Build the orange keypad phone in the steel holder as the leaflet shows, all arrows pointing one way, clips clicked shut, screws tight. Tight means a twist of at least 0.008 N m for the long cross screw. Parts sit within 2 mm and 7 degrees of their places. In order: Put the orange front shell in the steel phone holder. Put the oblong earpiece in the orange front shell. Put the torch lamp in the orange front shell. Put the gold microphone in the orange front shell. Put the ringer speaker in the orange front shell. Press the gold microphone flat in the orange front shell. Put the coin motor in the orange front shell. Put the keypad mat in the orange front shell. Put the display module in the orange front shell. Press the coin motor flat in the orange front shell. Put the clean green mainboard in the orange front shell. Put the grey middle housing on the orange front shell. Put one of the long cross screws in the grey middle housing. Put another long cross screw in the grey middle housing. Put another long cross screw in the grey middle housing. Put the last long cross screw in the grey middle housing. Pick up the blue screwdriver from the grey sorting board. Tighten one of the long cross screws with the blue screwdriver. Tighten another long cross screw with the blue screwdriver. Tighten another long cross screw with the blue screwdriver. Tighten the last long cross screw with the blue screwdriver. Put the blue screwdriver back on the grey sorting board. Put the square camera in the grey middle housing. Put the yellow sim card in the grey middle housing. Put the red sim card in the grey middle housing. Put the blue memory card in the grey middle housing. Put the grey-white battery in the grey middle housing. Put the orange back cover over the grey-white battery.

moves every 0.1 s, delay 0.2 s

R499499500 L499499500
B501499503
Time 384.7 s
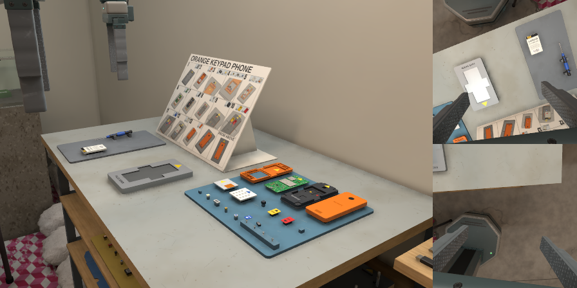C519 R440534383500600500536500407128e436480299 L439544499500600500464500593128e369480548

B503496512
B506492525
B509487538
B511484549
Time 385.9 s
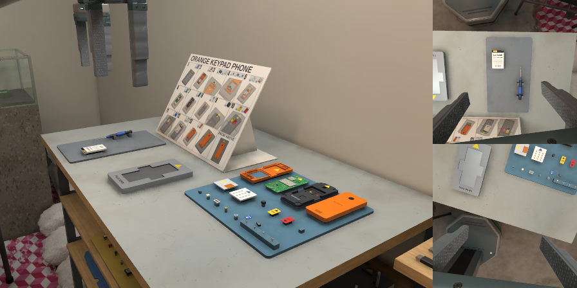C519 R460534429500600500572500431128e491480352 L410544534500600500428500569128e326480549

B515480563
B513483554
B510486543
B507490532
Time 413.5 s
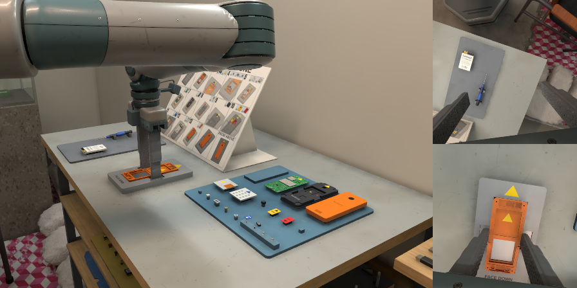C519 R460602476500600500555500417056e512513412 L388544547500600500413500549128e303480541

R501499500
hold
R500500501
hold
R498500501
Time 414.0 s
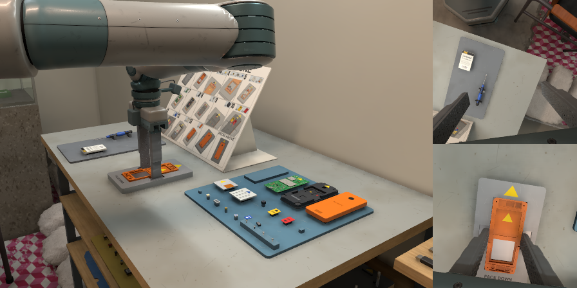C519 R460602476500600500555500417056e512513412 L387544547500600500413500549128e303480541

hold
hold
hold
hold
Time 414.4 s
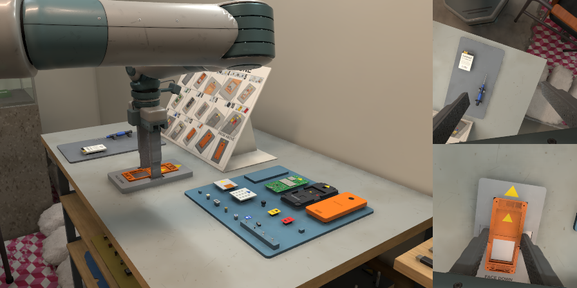C519 R460602476500600500555500417056e511513412 L387543547500600500413500549128e303480541

hold
R498499500
hold
R497499499
hold
R498499498
hold
R499499498
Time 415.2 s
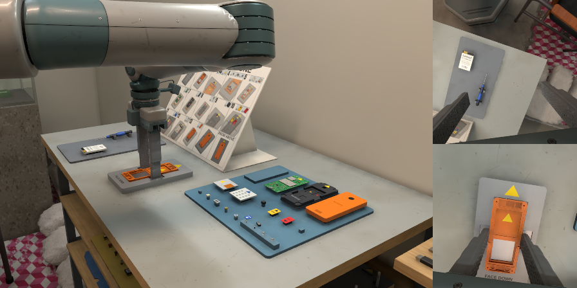C519 R460602476500600500556500417056e511513412 L388544547500600500413500549128e303480541

R500499498
hold
R501499498
hold
R501499499
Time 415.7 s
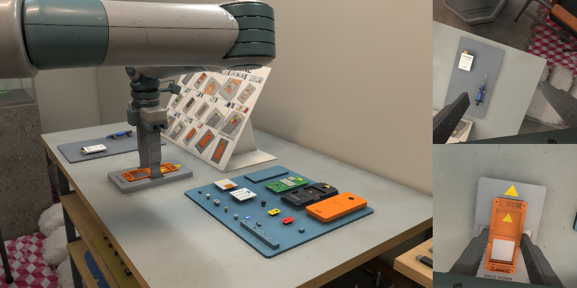C519 R460602476500600500555500417056e512513412 L387544547500600500413500549128e303480541

R501500500
hold
R501499501
R500499501
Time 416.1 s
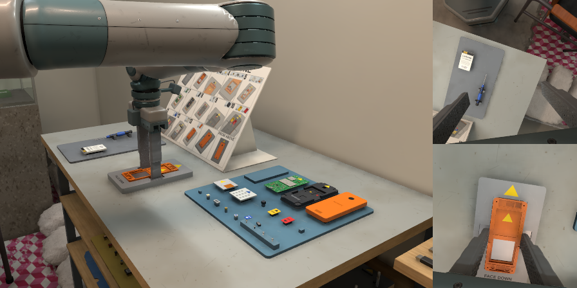C519 R460602476500600500555500417056e512513412 L387543547500600500413500549128e303480541

hold
R499500501
hold
hold
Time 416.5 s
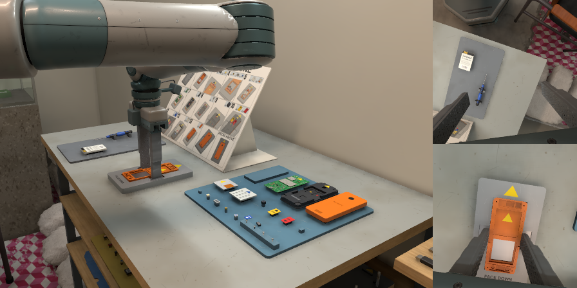C519 R460602476500600500555500417056e512513412 L387543547500600500413500549128e303480541

R499499501
hold
hold
hold
R498499500
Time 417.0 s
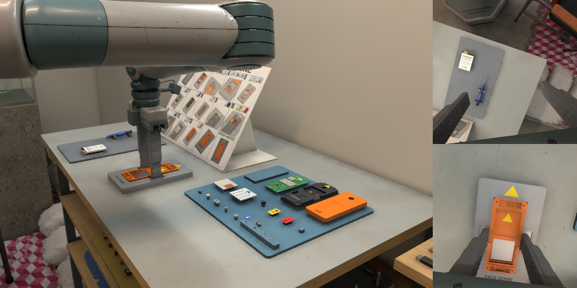C519 R460602476500600500555500417056e511513412 L388544547500600500413500549128e303480541

hold
R497499500
R497499499
hold
R497499498
R498499498
hold
R499500497
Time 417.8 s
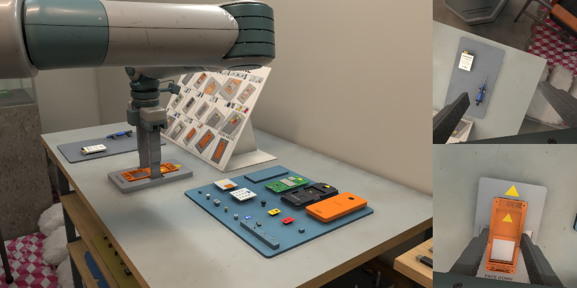C519 R460602476500600500556500417056e512513412 L388544548500600500413500549128e303480541

hold
R500500497
hold
R501499498
hold
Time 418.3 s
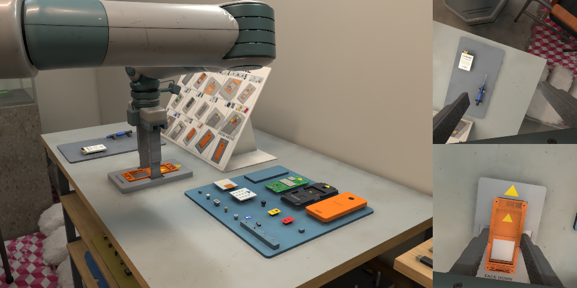C519 R460602476500600500555500417056e512514412 L387544547500600500413500549128e302480541

R502499499
hold
R502499500
R501499500
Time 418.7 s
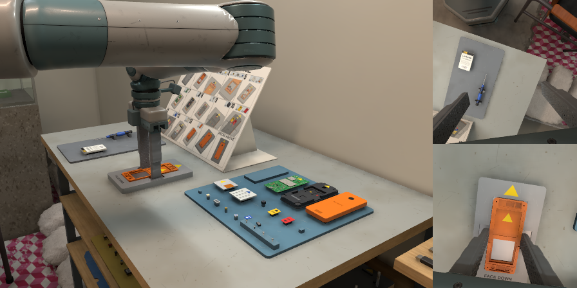C519 R460602476500600500556500417056e512514411 L387544547500600500413500549128e302480541

R501499501
R500500501
hold
R499500502
hold
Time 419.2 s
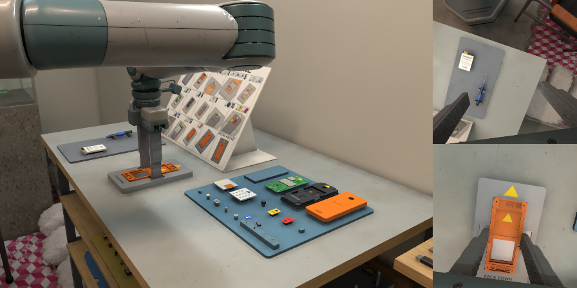C519 R460602476500600500555500417056e512514412 L387543547500600500413500549128e303480541

hold
R499499501
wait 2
R499497501
R499495501
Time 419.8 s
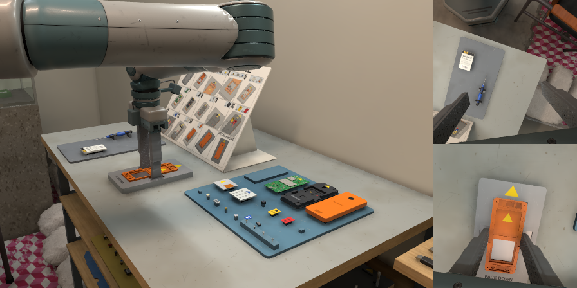C519 R460602476500600499555499417056e511514412 L388544547500600500413500549128e303481541

R499492500
R499491499
hold
hold
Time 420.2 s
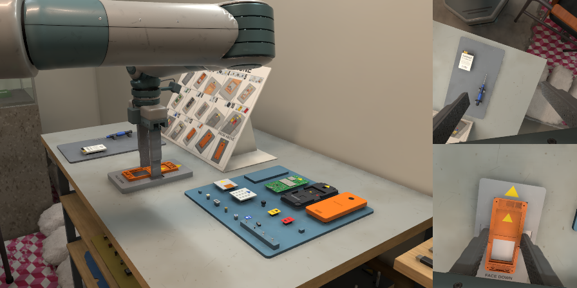C519 R460600476500600500555500417056e512513412 L388544547500600500413500549128e303480541

hold
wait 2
R499501499
R499503498e499499503
R499504498
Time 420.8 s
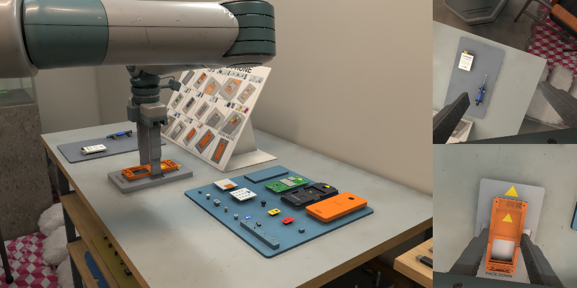C519 R460599476500600500555500417056e512512412 L387544547500600500413500549128e303480541

R500504499
R500503500
hold
R499501499
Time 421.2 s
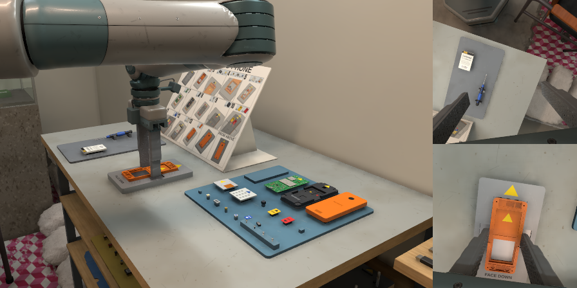C519 R460601476500600500555500417056e512512412 L387544547500600500413500549128e303481541

hold
hold
hold
hold
hold
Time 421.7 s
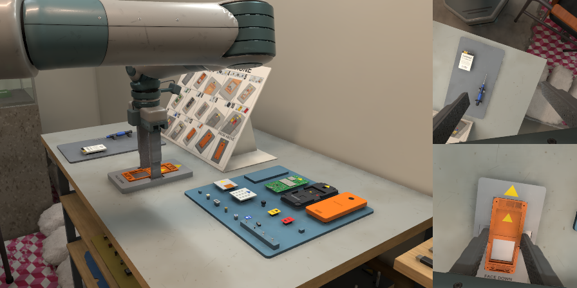C519 R460602476500600500555500417056e512513412 L387543547500600500413500549128e303481541

hold
R500500500
hold
hold
hold
R499500499
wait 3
R499500498
R500500498
hold
R501500499
R500500500
hold
hold
R499500500
R498500500
hold
R498500499
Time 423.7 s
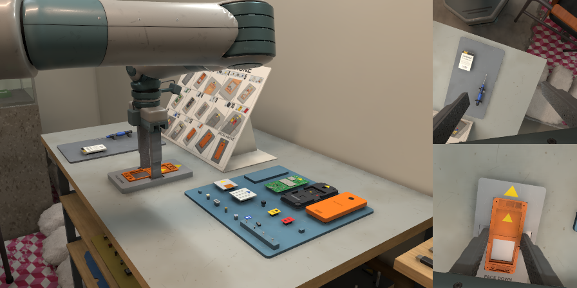C519 R460602476500600500555500417056e512513412 L387543547500600500413500549128e303481541

R499500498
hold
R500500498
hold
hold
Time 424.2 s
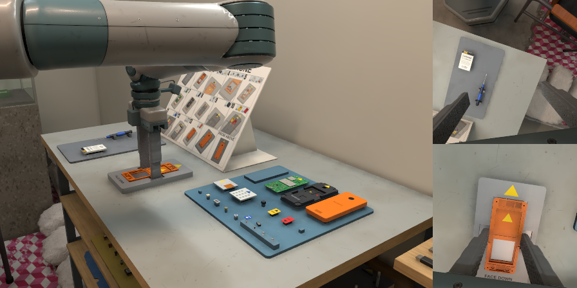C519 R460602476500600500555500417056e512513412 L387544547500600500413500549128e303481541

R501500498
R501500499
hold
R502500500
hold
R501500500
R500500501
hold
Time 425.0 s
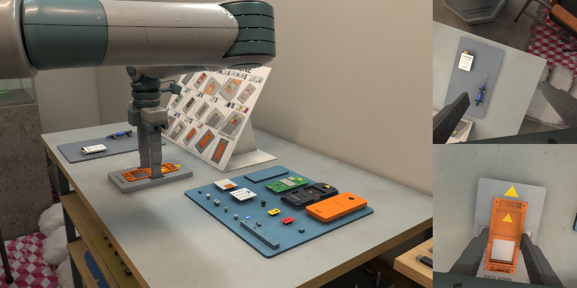C519 R460602476500600500556500417056e512513412 L387543547500600500413500549128e303481541

R499500501
hold
R498500500
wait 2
R498500499
R498500498
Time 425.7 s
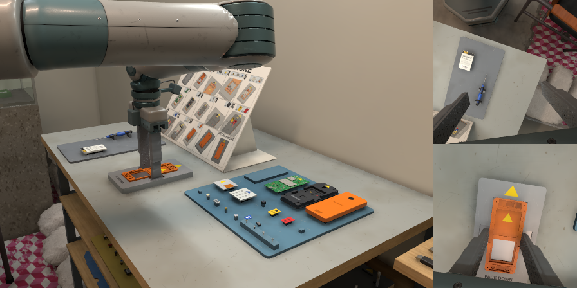C519 R460602476500600500555500417056e512513412 L388544547500600500413500549128e303481541

hold
R499500498
R500500497
hold
R501500498
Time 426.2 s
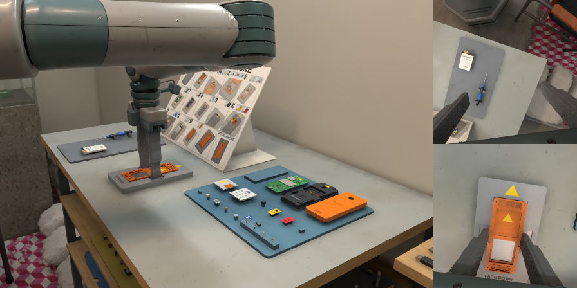C519 R460602476500600500555500417056e512513412 L387544547500600500413500549128e303481541

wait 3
R502500498
R502500499
hold
R502500500
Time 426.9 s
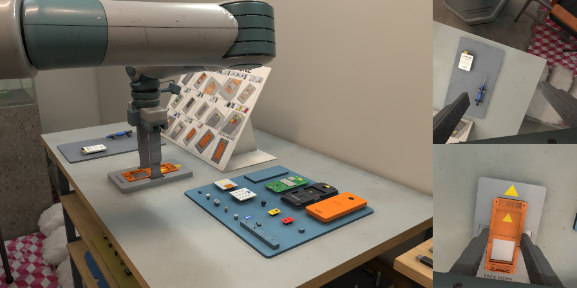C519 R460602476500600500555500417056e512513411 L387544548500600500413500549128e303481541

R502500500
R501500501
hold
R500500501
hold
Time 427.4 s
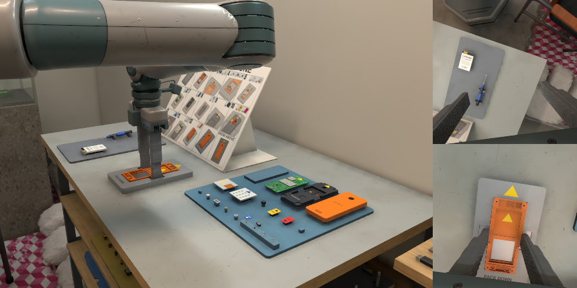C519 R460602476500600500555500417056e512513412 L387543547500600500413500549128e303481541

R499500501
R498500501
hold
R498500500
R498500499
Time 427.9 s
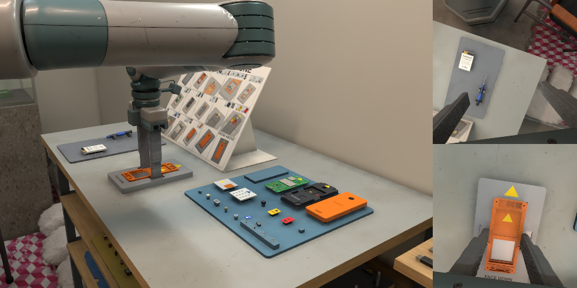C519 R460602476500600500555500417056e511513412 L388544547500600500413500549128e303481541

hold
R497500498
hold
R498500497
R499500497
hold
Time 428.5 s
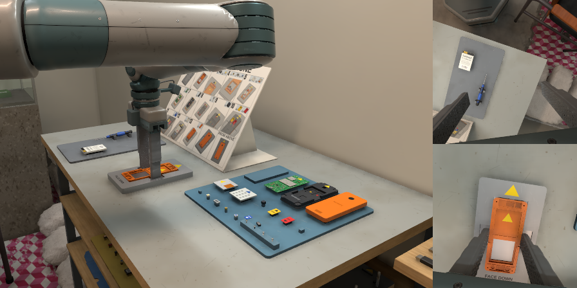C519 R460602476500600500555500417056e512513412 L388544547500600500413500549128e303481541

R500500497
R501500497
hold
hold
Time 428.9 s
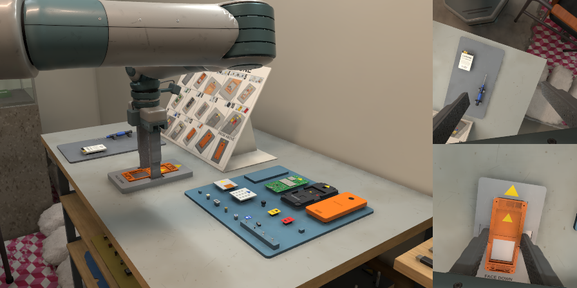C519 R460602476500600500555500417056e512513412 L387544548500600500413500549128e303481541

hold
R501497498
R501495498
R500492499
R500491500
hold
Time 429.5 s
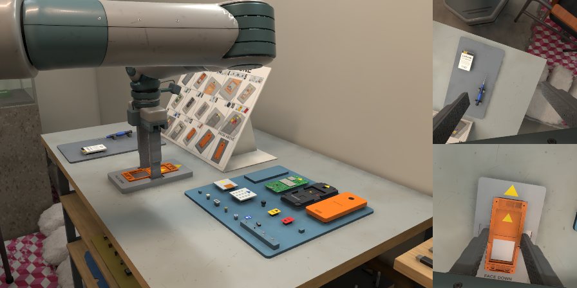C519 R460601476500600500555500417056e512513411 L387544548500600500413500549128e303481541

hold
hold
hold
hold
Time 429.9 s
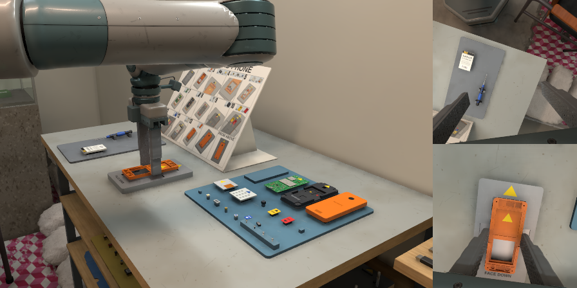C519 R460599476500600500555500417056e512512411 L388543547500600500413500549128e303481541

R499501499
R498503499
R498505499
R499504500
R499503500
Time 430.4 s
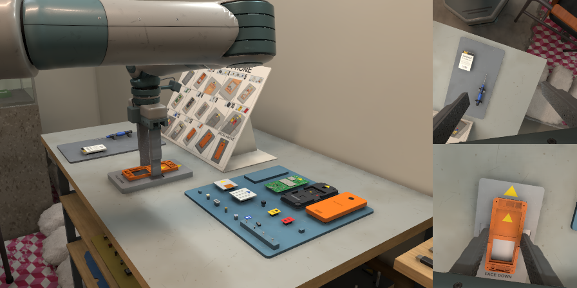C519 R460600476500600500555500417056e512513412 L387544547500600500413500549128e303481541

R499502500
R499501499
hold
hold
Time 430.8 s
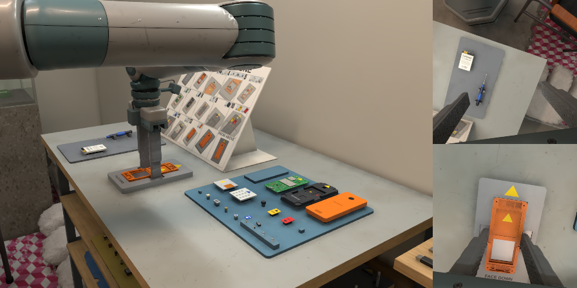C519 R460602476500600500555500417056e512513412 L387544547500600500413500549128e303481541

hold
R499500499500500500510
R499500499500500500508
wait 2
R499498500
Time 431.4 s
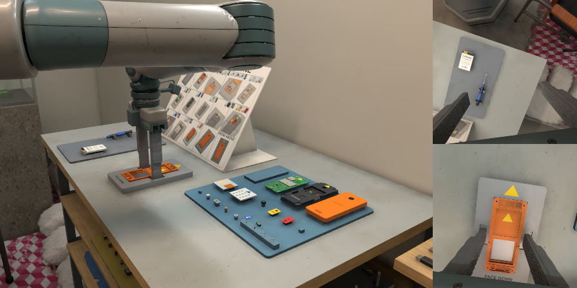C519 R460602476500600500555500417064e512513412 L387544547500600500413500549128e303481541

R499492500
R500486500
R503482501
R506483503
R506488503
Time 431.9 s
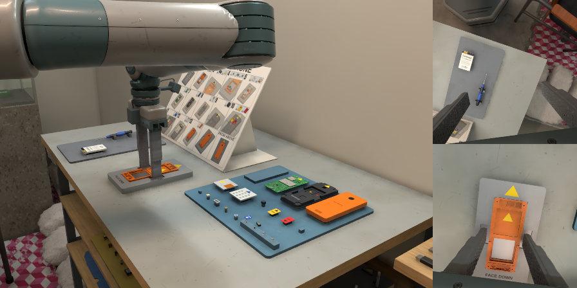C519 R460599476500600500555500417064e512512412 L387544547500600500413500549128e303481541

hold
hold
hold
R502489497e501491497
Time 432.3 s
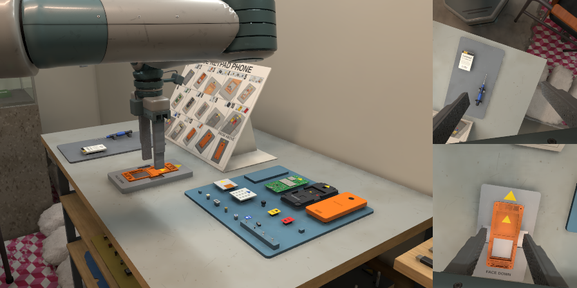C519 R462596477500600500555500417064e512510411 L388544547500600500413500549128e303481541

R507480492
R517475483500502500500
R527479472500503500493
R537485463500505500500
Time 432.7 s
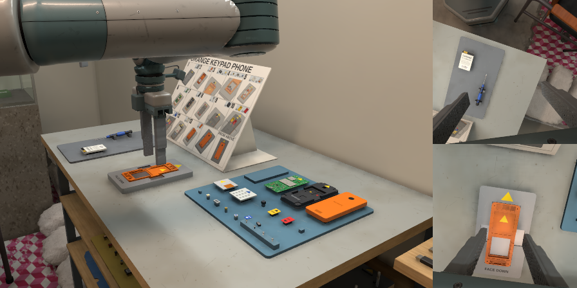C519 R464591475500600500555500416064e513507407 L387544548500600500413500549128e303480541

R542492458500505500493
R545496455500506500493
R546498455500506500493
R546499455500506500493e499503438
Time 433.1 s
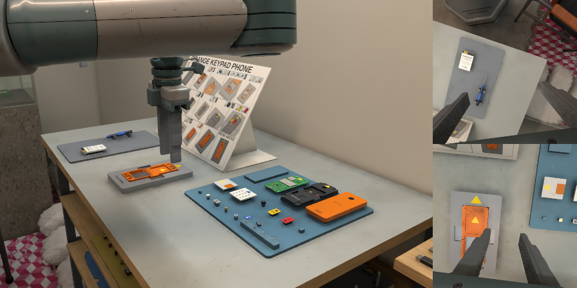C519 R478587461500600500550501413050e516507386 L388543547500600500413500549128e303480541

R545500455499506499493e496501443
R545499455499507499492
R545499455499507499493
R545498455500506500493
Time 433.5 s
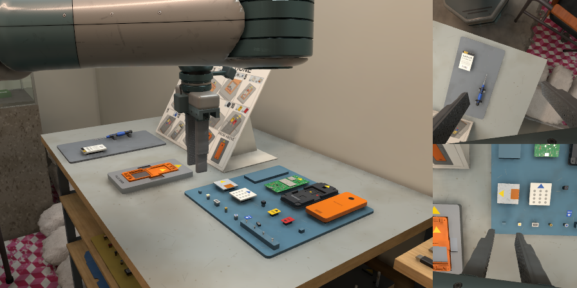C519 R495587446500600500543501410035e515508364 L388544547500600500413500549128e303481541

R545500455500506500493
R545501455499506500493
R544504456499506499500e487504463
R539510461499505499500
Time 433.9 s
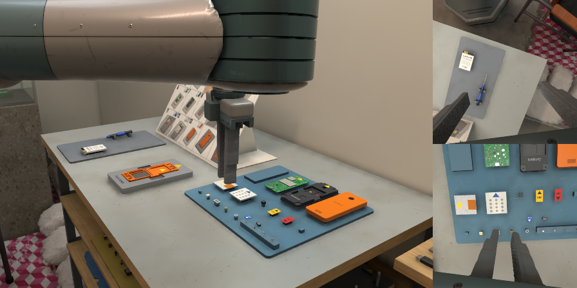C519 R509587432499600501537501407021e512510349 L388543547500600500413500549128e303481541

R532517468500504499500
R520523479500503499500
R510523489
R502516497
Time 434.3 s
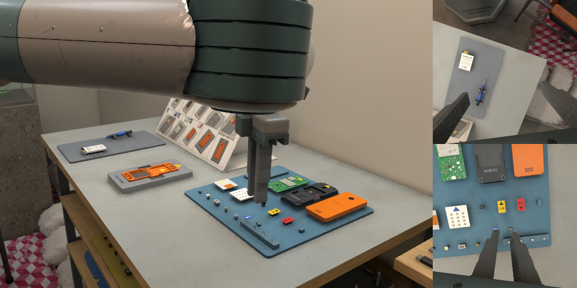C519 R524593419499600500531501405021e507513336 L388544547500600500413500549128e303481541

R499507499
hold
hold
hold
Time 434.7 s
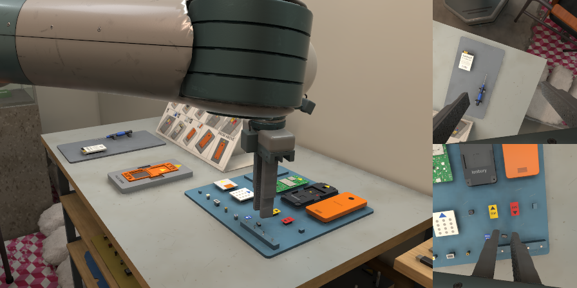C519 R524597418500600500530500405021e507513336 L388544547500600500413500549128e303481541

hold
hold
R498498501
hold
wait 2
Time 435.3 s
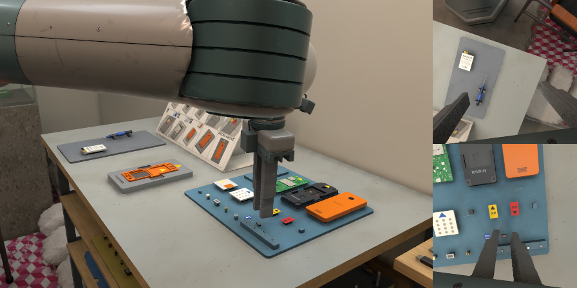C519 R524597418500600500530500405021e507513336 L388543547500600500413500549128e303481541

R499506499500499500500
R499513499
R499517499
R499514500500499500500
R499508499
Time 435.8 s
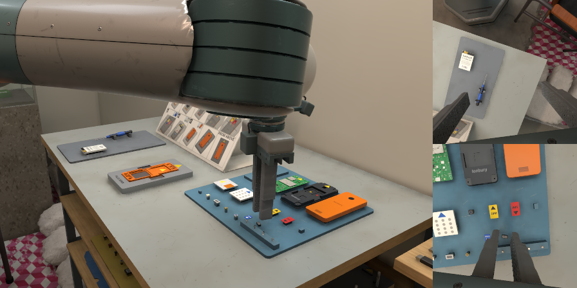C519 R524599418500600500531500405021e508513336 L388543547500600500413500549128e303481541

R499503499
hold
hold
R499499500500500499497
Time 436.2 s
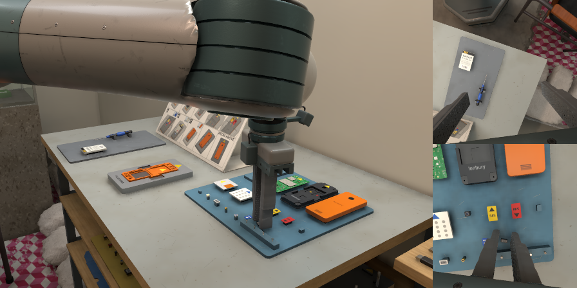C519 R524603418500600500532500405021e508514337 L388544547500600500413500549128e303481541

R499499500500500499496
R498499500500500500497
hold
R499498500500500500497
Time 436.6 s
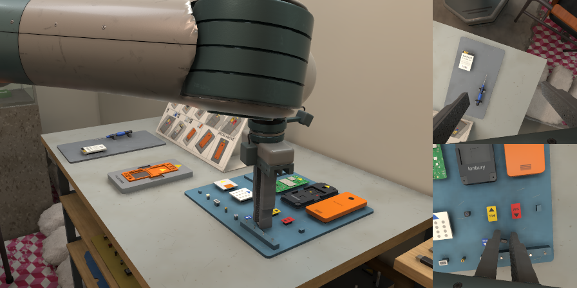C519 R525603418500600500532500405017e508514337 L388543547500600500413500549128e303481541

hold
R499498500500500500497
hold
hold
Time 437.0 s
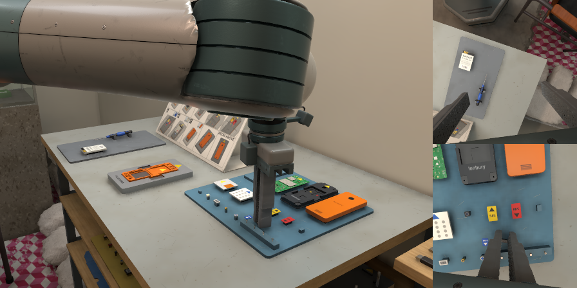C519 R524603418500600500532500405011e508514337 L388543547500600500413500549128e303481541

R499499499
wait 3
R498487501
R496475503
R490463511500498499500
R483460520500497500500
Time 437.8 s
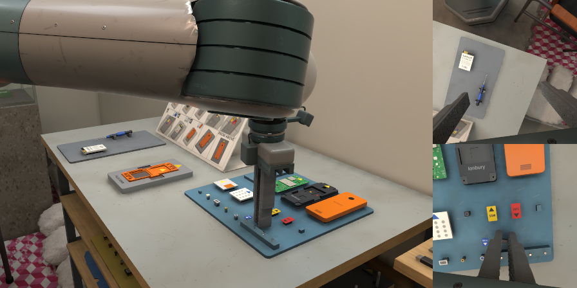C519 R524601418500600500532500405011e508513337 L388544547500600500413500549128e303481541

R474466534500496500500
R466476544500495500500
R461488551500494500500e516490552
R459494553500494500500e515488557
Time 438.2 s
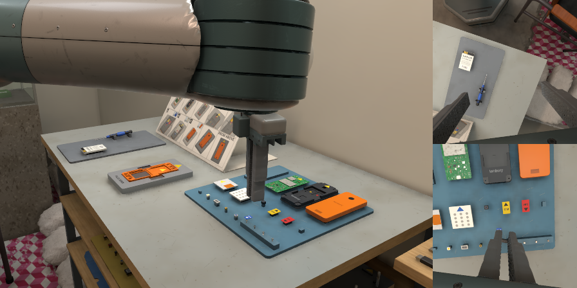C519 R518589426500600500535500406011e511511344 L388543547500600500413500549128e303481541

R458497554500494500500e514488562
R458498553500494500500
R458498553500494500500
R458499553500494500500
